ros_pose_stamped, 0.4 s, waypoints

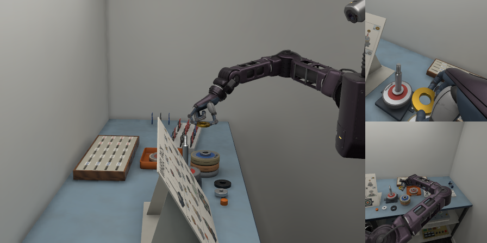R 533 -138 1078, -10 45 -89, 98 21 0, 24, tips 13 14 91, 13 64 91, 5 37 54, -8 34 48, -18 35 43. Base. Camera 385 1322 1492, 14 -95 -26, -99 -15 2
pose: {position: {x: 0.5327, y: -0.1385, z: 1.0780}, orientation: {x: -0.611, y: -0.755, z: -0.149, w: 0.185}}
gripper: {position: 0.0238}
thumb: {thumb_x: 0.0134, thumb_y: 0.0142, thumb_z: 0.0906}
index: {index_x: 0.0134, index_y: 0.0641, index_z: 0.0912}
middle: {middle_x: 0.0054, middle_y: 0.0370, middle_z: 0.0535}
ring: {ring_x: -0.0080, ring_y: 0.0336, ring_z: 0.0483}
little: {little_x: -0.0181, little_y: 0.0348, little_z: 0.0433}
base: {forward: 0.0000, left: 0.0000, turn_left: 0.000}

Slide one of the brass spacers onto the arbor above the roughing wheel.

pose: {position: {x: 0.5668, y: -0.0492, z: 1.0860}, orientation: {x: -0.540, y: -0.807, z: -0.129, w: 0.200}}
gripper: {position: 0.0091}
thumb: {thumb_x: 0.0140, thumb_y: 0.0228, thumb_z: 0.0885}
index: {index_x: 0.0143, index_y: 0.0556, index_z: 0.0891}
middle: {middle_x: 0.0054, middle_y: 0.0378, middle_z: 0.0523}
ring: {ring_x: -0.0086, ring_y: 0.0353, ring_z: 0.0469}
little: {little_x: -0.0180, little_y: 0.0356, little_z: 0.0427}
base: {forward: 0.0000, left: 0.0001, turn_left: 0.000}
